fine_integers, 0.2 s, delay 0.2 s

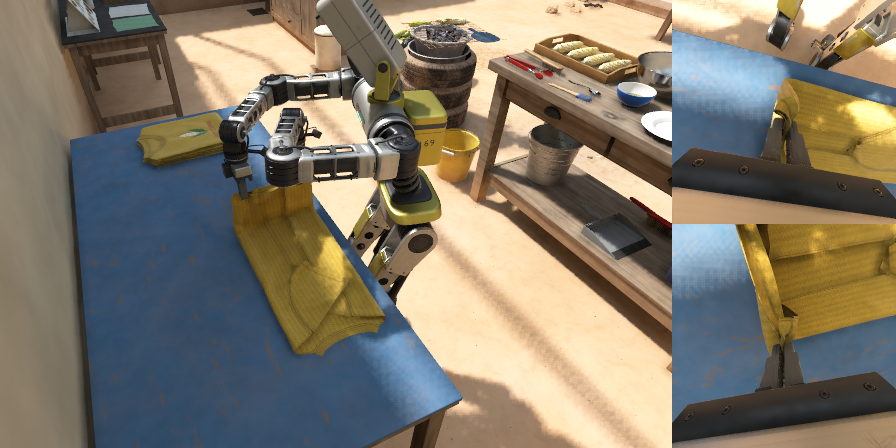R 472 27 942, -2 7 -100, -29 95 7, 4. L 301 -26 941, -2 5 -100, -29 95 6, 8. Base. Camera 360 1191 1795, -11 -75 -65, -99 15 0
47206,2722,94164,4660,-30981,-1048,423,30106,-2560,94131,4622,-30971,-885,790,0,0,0

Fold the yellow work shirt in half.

46233,5885,97411,4705,-30974,-837,0,29164,616,97345,4619,-30955,-735,618,0,2,-3
